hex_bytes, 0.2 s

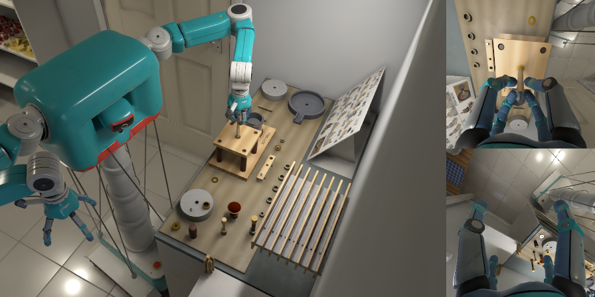R -383 906 525, 0 100 0, 61 0 79, 126, tips 0 -73 123, 72 0 123, 0 72 123, -72 0 123. L 67 1031 1029, 1 100 0, -93 1 -38, 21, tips 0 17 123, 17 0 123, 0 -17 123, -17 0 123. Base. Camera 1279, 1 76 65, 100 -1 0

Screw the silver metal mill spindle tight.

8008008008008008000008008008008008008008008008008008008007FC7FB7F7804802294D44800800800800800800800800800800800800800800800
